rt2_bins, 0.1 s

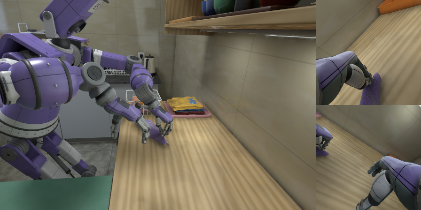R 395 -309 203, 0 0 -100, 100 -5 0, 83, tips 15 -2 124, 21 95 125, 4 96 126, -12 96 122. L 530 -67 60, -1 0 -100, -94 33 0, 0, tips 12 -45 123, 21 -44 124, 3 -53 128, -13 -47 122. Base. Camera 451 -824 528, 6 92 -38, 100 -5 4

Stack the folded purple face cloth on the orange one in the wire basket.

0 128 128 128 128 128 128 35 128 128 128 128 128 128 128 128 128 128 128 128 133 120 124 128 127 126 255 128 128 128 128 128 128 128 128 128 128 128 128 128 128 128
